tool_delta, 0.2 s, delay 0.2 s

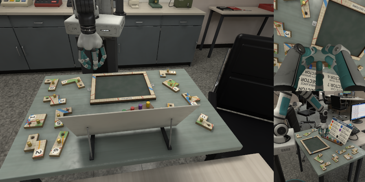R -186 379 673, 0 100 1, 89 0 -45, 30, tips 0 -23 147, 21 -7 146, 14 18 147, -14 18 147, -21 -7 146. Base. Camera 568, 2 62 79, 100 -4 0

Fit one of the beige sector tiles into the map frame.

R509463536500500565501t500500499i500500500m500500499r500500499l500500500 B500500500
